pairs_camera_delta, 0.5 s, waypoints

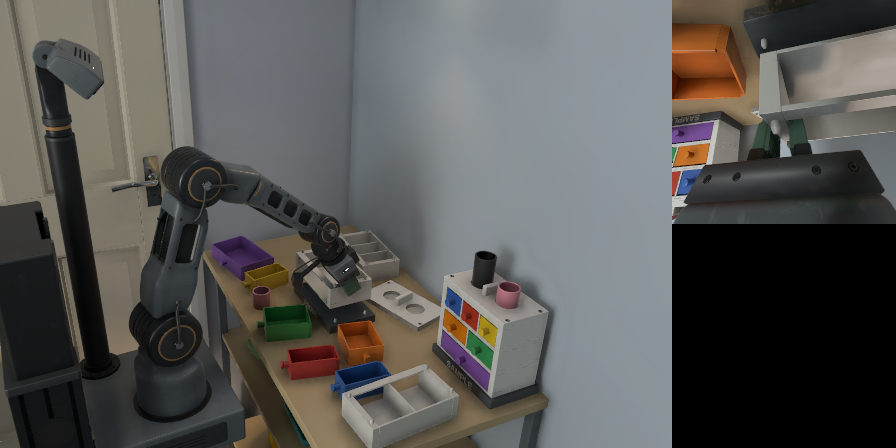R 33 148 1487, 38 73 57, -45 -39 80, 14. Base. Camera 870, 2 -91 -42

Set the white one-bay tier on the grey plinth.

position x=+3 y=+15 z=-1 rotation rx=+0.0 ry=+0.1 rz=+0.0 grip=-4 | base forward=+0 left=+0 turn_left=+0.0
